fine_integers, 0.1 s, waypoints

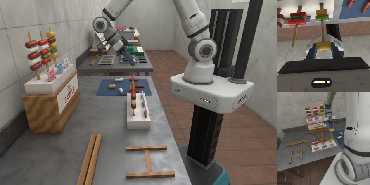R 316 -226 234, -49 41 -77, -64 -77 -1, 41. Base. Camera 908 454 451, -63 -67 -39, -73 68 1
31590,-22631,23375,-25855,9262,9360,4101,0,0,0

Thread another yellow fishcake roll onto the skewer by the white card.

31585,-22702,17286,-25914,9346,9451,3326,63,5,-8
